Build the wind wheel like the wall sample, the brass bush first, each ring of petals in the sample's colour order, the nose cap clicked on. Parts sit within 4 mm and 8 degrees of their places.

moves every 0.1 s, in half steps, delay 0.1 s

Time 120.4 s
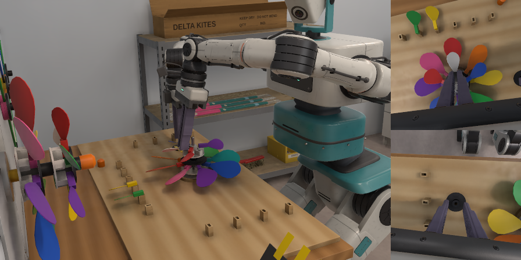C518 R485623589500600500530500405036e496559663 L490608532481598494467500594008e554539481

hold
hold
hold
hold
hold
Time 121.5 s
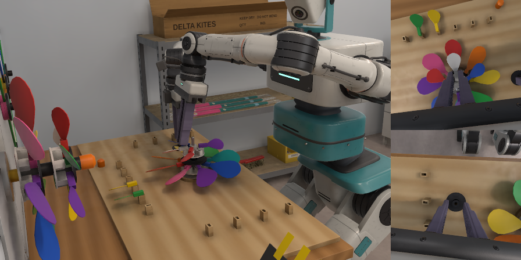C518 R485623589500600500530500405036e496559663 L489602531481598494467500594013e554537481

L454468436500496500500
L435492412501496498500
L423518397501496498500
L422538394500496500500
L429568403500496500500
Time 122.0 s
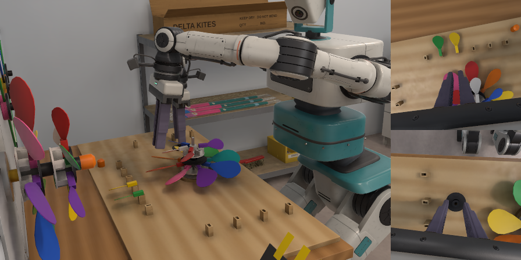C518 R485623589500600500530500405036e496559663 L472601507483598494463499593013e552542482

L441588423
L463578450497498501500
L482552478
L491524495
L496508499
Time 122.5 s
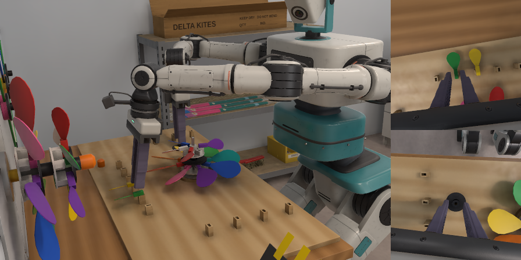C518 R485623589500600500530500405036e496559663 L463618495484598494462500592022e548553485

hold
hold
L499508502499498502500
L499516502
L502520501500498500500
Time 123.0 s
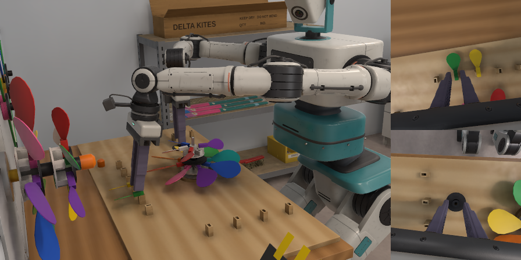C518 R485623589500600500530500405036e496559663 L463620495483598493461500592022e548553484

L500518500
L500512500e500498500
L500508500
hold
hold
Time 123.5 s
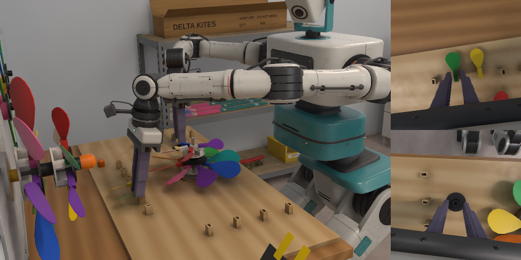C518 R485623589500600500530500405036e496558663 L463623495483598493460500592022e548554484

L500500500500500500486
hold
hold
hold
hold
hold
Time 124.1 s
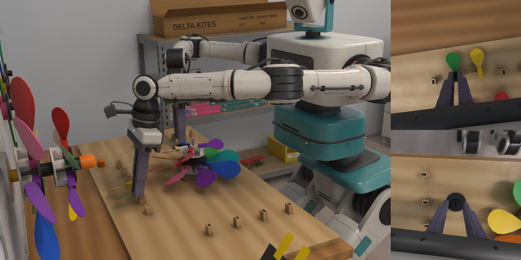C518 R485623589500600500530500405036e496558663 L463623495483598493460500592009e548554484

hold
hold
L500482500
L500460500500500500500
L503428503500496500500
L508410507500486500500
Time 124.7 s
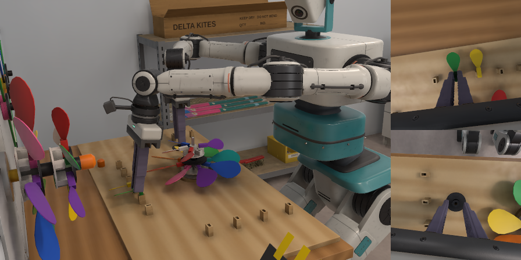C518 R485623589500600500530500405036e496558663 L463617495483598493460500592008e548550484

L524414522500462500500
L544434538499436502500
L557462547497416501500
L564486552497404501500
L569500560499398502500
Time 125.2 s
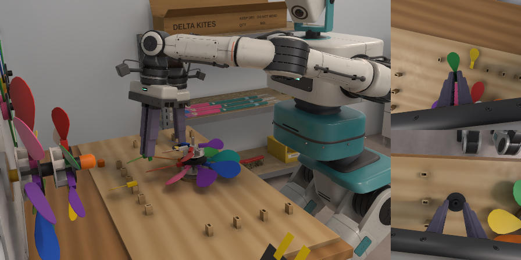C518 R485623589500600500530500405036e496558663 L474599504488598483418500557008e551538487

L575502562500394500500e499474525
L577500563498390499500
L575500567498390499500
L572502563498396499500
L566504559499404497500
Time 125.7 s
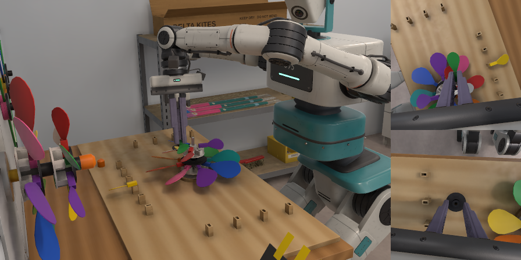C518 R485623589500600500530500405036e496559663 L494599522508597478408499461008e550533493

L548512543499430497500
L527524525498458499500
L513522511500480500500
hold
hold
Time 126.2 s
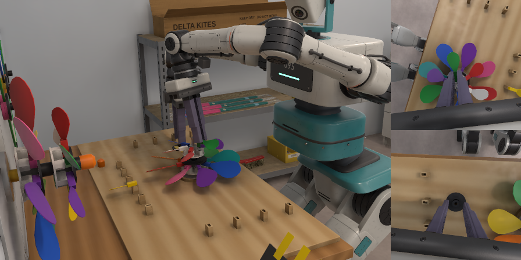C518 R485623589500600500530500405036e496559663 L503603530518597483435498424008e550533494

L498504499501504498500
L496508499500506496500
L496510499
L498510499
L500512500
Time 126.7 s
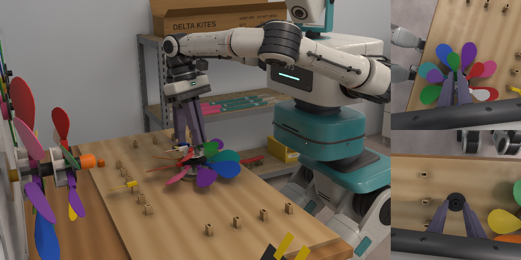C518 R485623589500600500530500405036e496559663 L503605530519597483433500426008e548535495

L500514500
L500514500
L500512500
hold
hold
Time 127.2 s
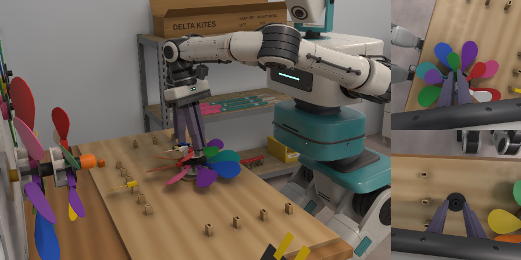C518 R485623589500600500530500405036e496559663 L503608530519597483433500426008e548536494

hold
L500500500500500500505
hold
hold
hold
hold
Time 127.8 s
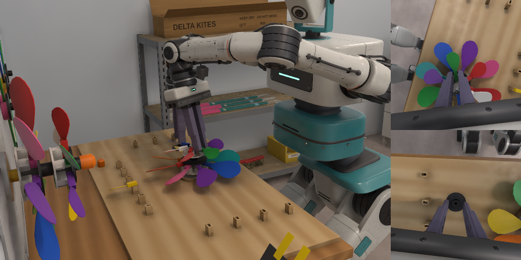C518 R485623589500600500530500405036e496559663 L503608530519597483433500426013e548536494

hold
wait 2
L500484500
L498468499500502500500
L491466495500510500500
L480474490500524500509
